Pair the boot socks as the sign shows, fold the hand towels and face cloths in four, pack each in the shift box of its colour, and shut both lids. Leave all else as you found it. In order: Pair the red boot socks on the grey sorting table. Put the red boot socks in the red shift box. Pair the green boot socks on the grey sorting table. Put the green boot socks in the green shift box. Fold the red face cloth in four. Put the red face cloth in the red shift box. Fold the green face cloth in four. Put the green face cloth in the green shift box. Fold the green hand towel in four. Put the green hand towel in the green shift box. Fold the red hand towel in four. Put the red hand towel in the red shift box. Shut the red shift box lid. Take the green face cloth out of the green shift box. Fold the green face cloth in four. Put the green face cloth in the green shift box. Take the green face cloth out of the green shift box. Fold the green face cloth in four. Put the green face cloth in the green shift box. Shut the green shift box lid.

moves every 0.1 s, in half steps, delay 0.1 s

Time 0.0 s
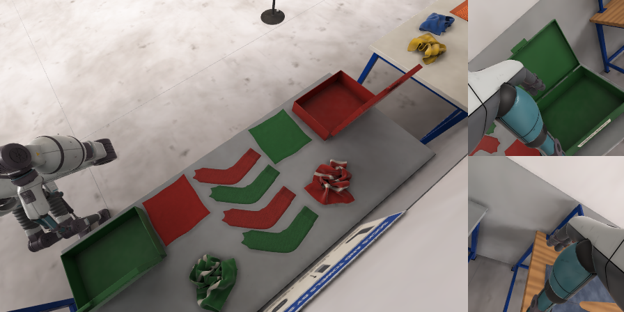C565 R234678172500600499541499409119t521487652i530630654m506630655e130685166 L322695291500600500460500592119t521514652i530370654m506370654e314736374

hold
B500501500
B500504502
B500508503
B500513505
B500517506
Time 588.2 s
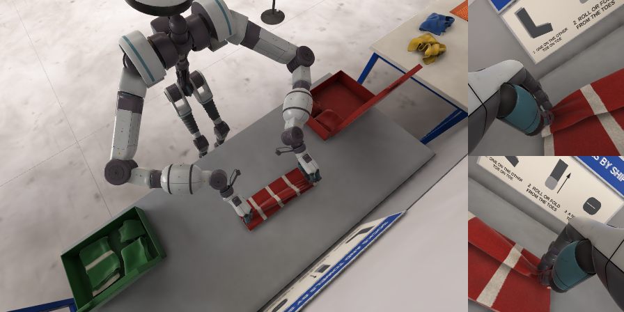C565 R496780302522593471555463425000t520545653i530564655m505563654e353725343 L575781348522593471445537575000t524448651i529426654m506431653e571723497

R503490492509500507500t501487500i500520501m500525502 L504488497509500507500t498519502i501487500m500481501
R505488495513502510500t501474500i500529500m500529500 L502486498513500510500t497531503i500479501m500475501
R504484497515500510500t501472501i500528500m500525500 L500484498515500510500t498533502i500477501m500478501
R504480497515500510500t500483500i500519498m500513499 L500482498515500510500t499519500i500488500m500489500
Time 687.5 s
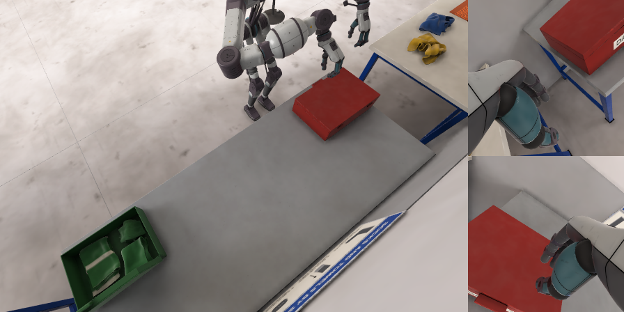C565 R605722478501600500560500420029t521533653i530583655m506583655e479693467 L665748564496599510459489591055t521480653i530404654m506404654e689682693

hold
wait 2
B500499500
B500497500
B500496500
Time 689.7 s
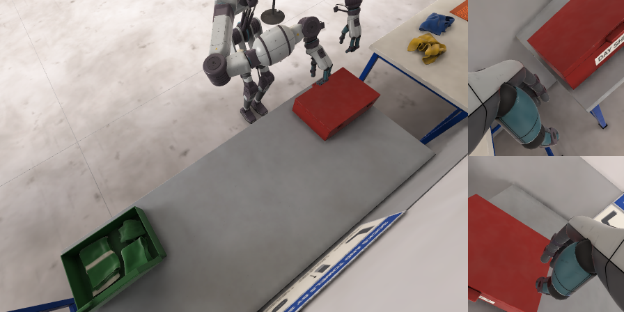C565 R587722465501600500559500420029t521533653i530583655m506583655e462693455 L648748551496599510459489591055t521480653i530404654m506404654e672682680

B500479499
B499478500
B499477500
B500476499
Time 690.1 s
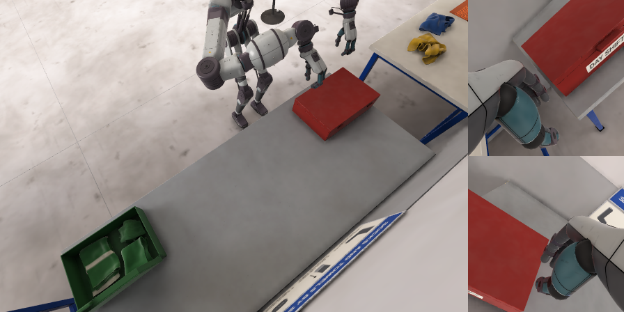C565 R579722460501600500559500420029t521533653i530583655m506583655e454693450 L640748545496599510460489591055t521480653i530404654m506404654e664682675

B500475499
B500475500
B500474500
B500473499
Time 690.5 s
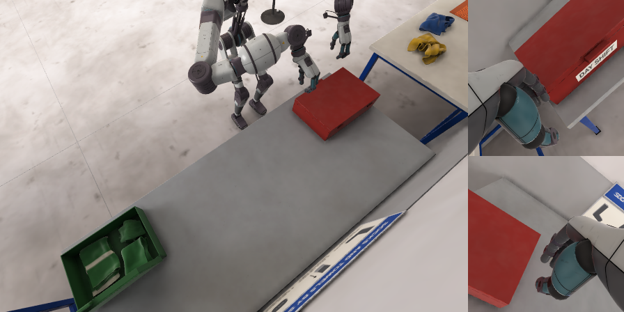C565 R570722453501600500559500419029t521533653i530583655m506583655e445693443 L631748538496599510460489591055t521480653i530404654m506404654e656682668

B499472499
B499471499
B499470500
B500469500
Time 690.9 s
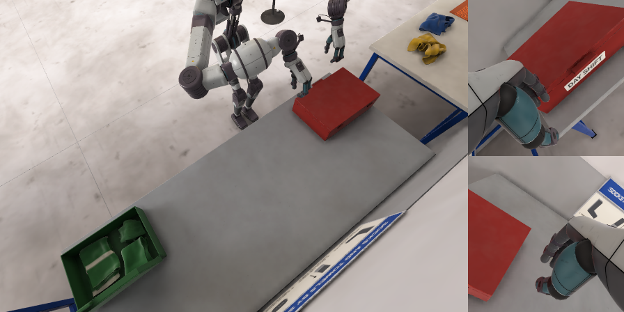C565 R560722446501600500559500419029t521533653i530583655m506583655e434693436 L621748531496599510460489591055t521480653i530404654m506404654e646682660

B500469499
B500468499
B499467499
B499467500
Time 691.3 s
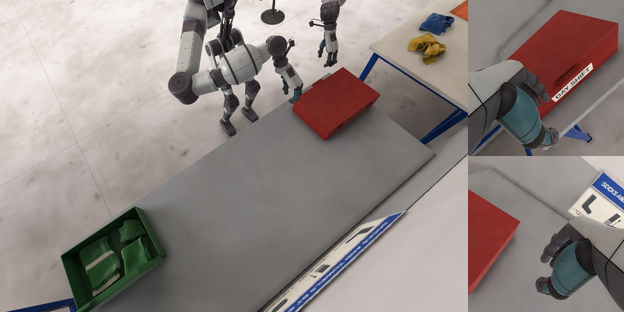C565 R549722438501600500559500419029t521533653i530583655m506583655e423693428 L610748523496599510460489591055t521480653i530404654m506404654e635682652

B500466499
R500500500 B500465499
B500465499
B499465500
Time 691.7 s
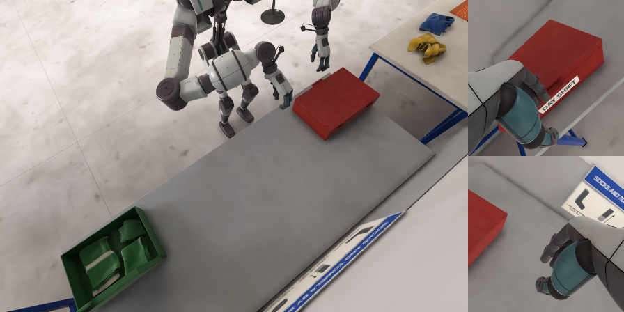C565 R536722429501600500559500419029t521533653i530583655m506583655e410693420 L598748514496599510460489591055t521480653i530404654m506404654e623682643

B499464499
B499463499
B500462499
B500462500
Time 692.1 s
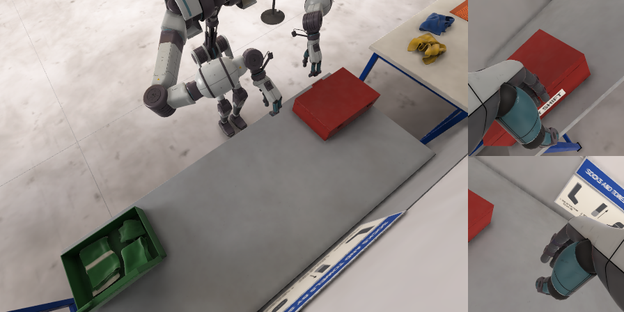C565 R523722420501600500558499419029t521533653i530583655m506583655e397693411 L584748504496599510461489591055t521480653i530404654m506404654e610682633

B500462499
B499461499
B499461499
B499460499
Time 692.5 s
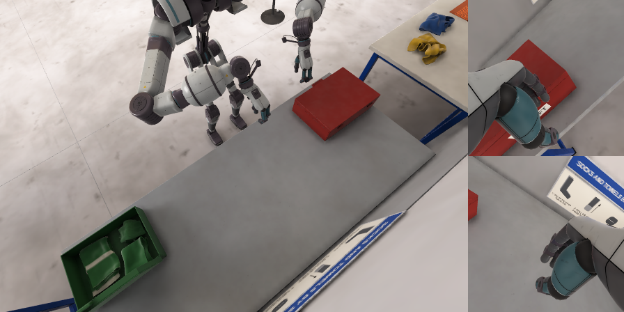C565 R509722410501600500558500419029t521533653i530583655m506583655e383693401 L571748494496599510461489591055t521480653i530404654m506404654e596682624

B500460499
B500460499
B500460500
B499459499
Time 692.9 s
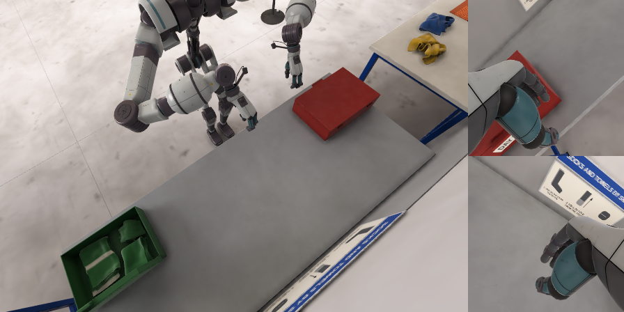C565 R494722400501600500558500419029t521533653i530583655m506583655e369693392 L556748484496599510461489591055t521480653i530404654m506404654e583682613

B499458499
B499458499
B500458500
B500458499
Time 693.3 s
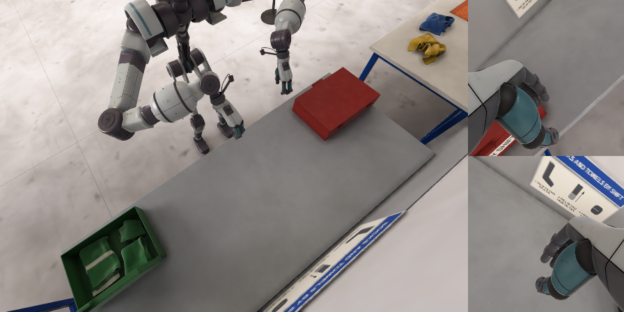C565 R479722389501600500558499418029t521533653i530583655m506583655e353693381 L541748474496599510461489592055t521480653i530404654m506404654e568682602

B500458499
B499458499
B499458499
B499458499
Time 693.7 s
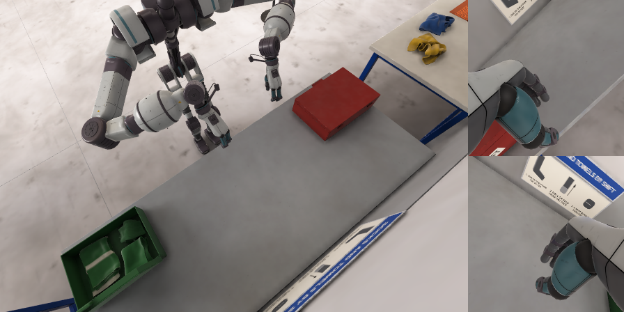C565 R464722379501600500558500418029t521533653i530583655m506583655e338693371 L526748463496599510461489592055t521480653i530404654m506404654e553682592

B500458499
B500458499
B499458499
B499458499
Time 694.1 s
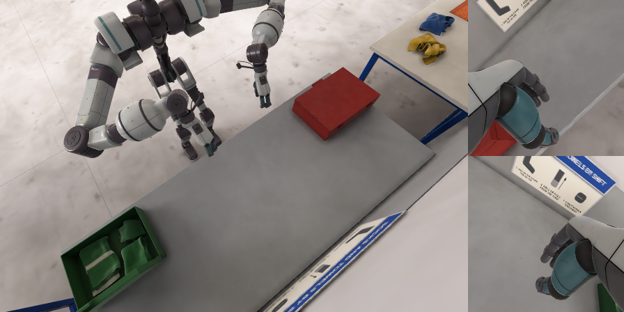C565 R449722368501600500557500418029t521533653i530583655m506583655e323693361 L511748452496599510462489592055t521480653i530404654m506404654e539682581

B499458499
B500458499
B500458500
B500458500
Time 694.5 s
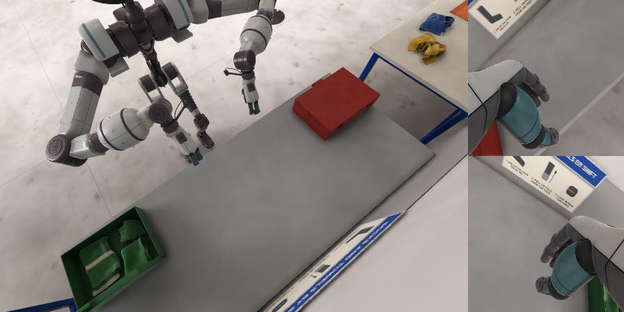C565 R433722358501600500557500418029t521533653i530583655m506583655e307693351 L496748441496599510462489592055t521480653i530404654m506404654e524682570

B499458499
B499458499
B499459499
B500459499
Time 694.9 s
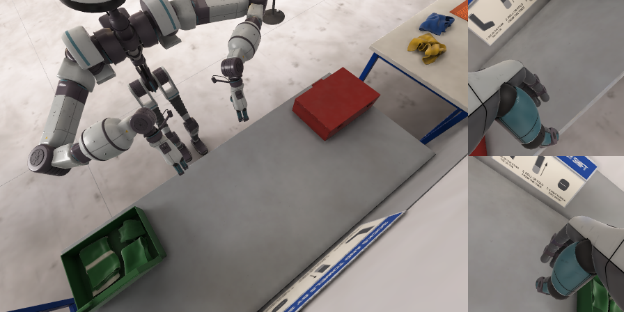C565 R418722348501600500557500418029t521533653i530583655m506583655e292693341 L481748431496599510462489592055t521480653i530404654m506404654e509682560

B500459499
B499460499
B499460499
B500460499
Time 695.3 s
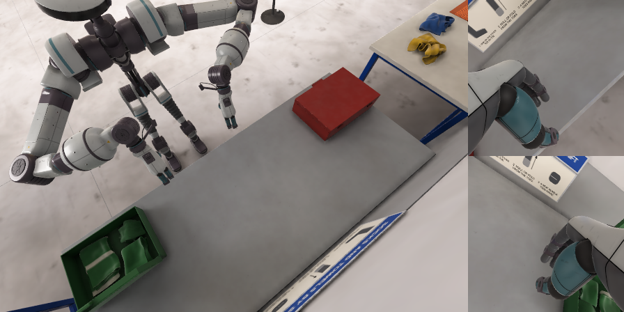C565 R403722337501600500557500418029t521533653i530583655m506583655e277693331 L467748421496599510462489592055t521480653i530404654m506404654e495682549

B500461500
B499461499
B499462499
B500462499
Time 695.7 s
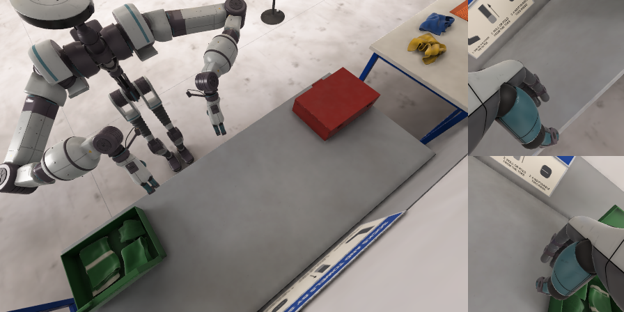C565 R389722328501600500557500418029t521533653i530583655m506583655e263693322 L453748411496599510463489592055t521480653i530404654m506404654e481682540

B500463500
B499463499
B499464499
B500464499
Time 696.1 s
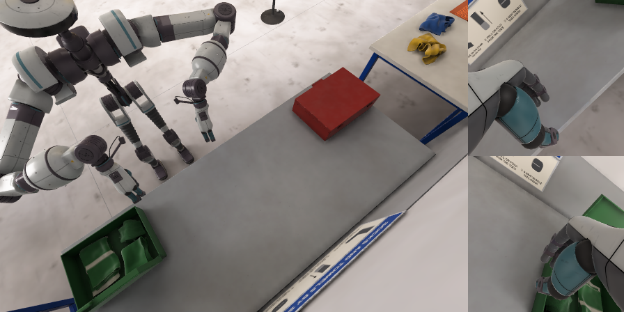C565 R375722319501600500556500417029t521533653i530583655m506583655e249693313 L439748402496599510463489592055t521480653i530404654m506404654e468682530

B500465500
B499465499
B499466499
B500467499
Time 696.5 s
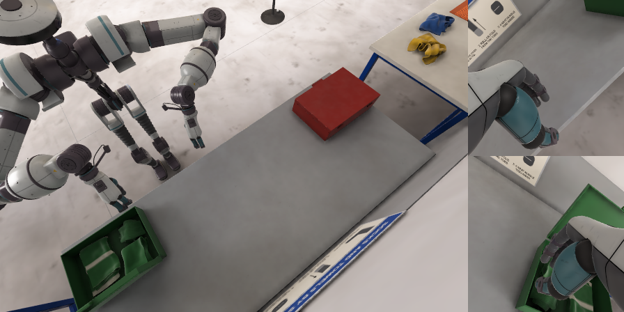C565 R363722310501600500556500417029t521533653i530583655m506583655e237693305 L427748393496599510463489592055t521480653i530404654m506404654e456682522

B500467500
B500468500
B499469499
B499470499
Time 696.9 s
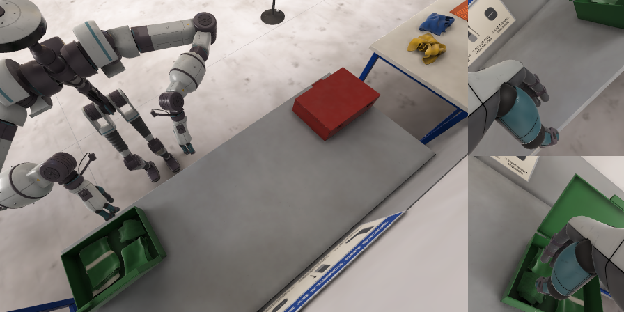C565 R351722303501600500556500417029t521533653i530583655m506583655e225693297 L415748385497599510463489592055t521480653i530404654m506404654e444682514

B500470499
B500471500
B500472499
B500473499
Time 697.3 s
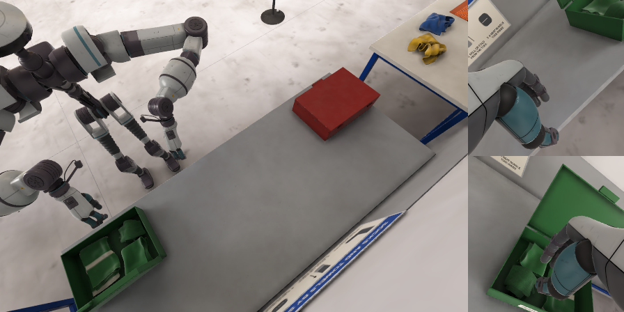C565 R340722296501600500556500417029t521533653i530583655m506583655e214693291 L404748378497599510463489592055t521480653i530404654m506404654e434682507

B499473499
B499474500
B500475500
B500476500
